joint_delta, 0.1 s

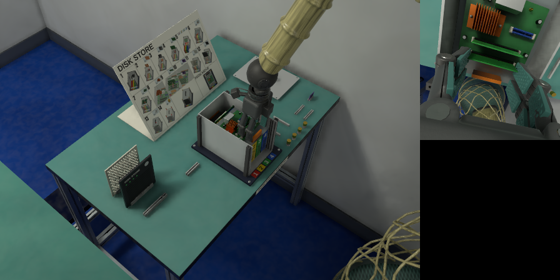R joints 141 8 -2 118 -18 -22 44, 654 -287 161, 4 -3 -100, -56 -83 0, 66. Torso joints 694. Base. Camera 699 627 1187, 6 -63 -77, -99 -10 0

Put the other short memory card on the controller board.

R489505503497488504510491 T499 B500500500
